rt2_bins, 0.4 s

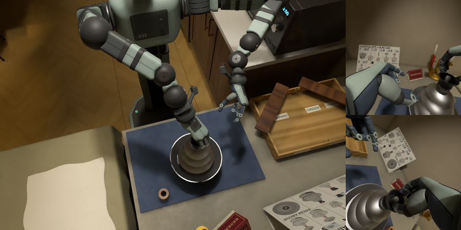R 589 71 321, 0 0 -100, 87 50 0, 28, tips 13 21 104, 17 61 105, 3 63 105, -11 65 102. L 529 202 320, 41 -67 -62, -86 -51 -1, 38, tips 13 -5 104, 13 -74 105, 5 -37 62, -8 -34 55. Base. Camera 900 -66 1113, -47 8 -88, 23 97 -4

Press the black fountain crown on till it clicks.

0 127 128 112 128 128 128 134 128 128 128 128 128 128 128 128 128 128 128 128 127 128 128 128 128 128 133 128 128 128 128 128 128 128 128 128 128 128 128 128 128 128
